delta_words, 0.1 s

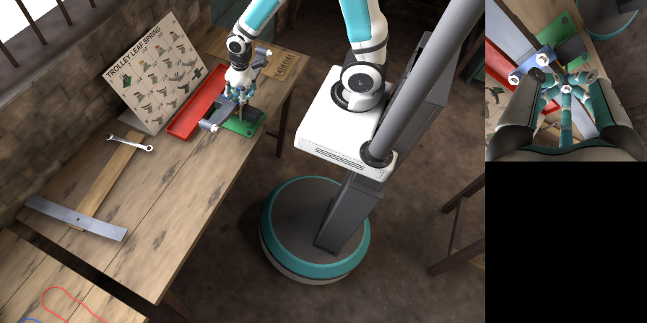R -11 905 853, 0 100 0, -43 0 -90, 22, tips 0 -20 145, 18 -5 145, 11 15 145, -10 15 144, -19 -6 145. Base. Camera 1923, 0 85 53, 100 0 0

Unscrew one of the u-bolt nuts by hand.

R right 0 cw 25 open 4t500499500i503499500m501503500r498502501l498500501 B500500500
